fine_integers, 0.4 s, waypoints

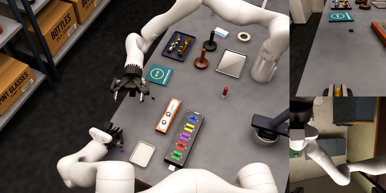R 535 152 232, -26 96 9, -97 -26 0, 85. L 580 203 39, -11 -84 -53, -99 13 0, 8. Camera 244 703 1143, 22 -53 -82, -94 -35 -2
53467,15231,23200,-13275,10150,14466,8512,57993,20286,3866,14841,-16944,8195,840

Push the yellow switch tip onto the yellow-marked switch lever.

53454,15228,23189,-13283,10153,14455,8512,52927,18835,17420,18826,-14977,9372,6
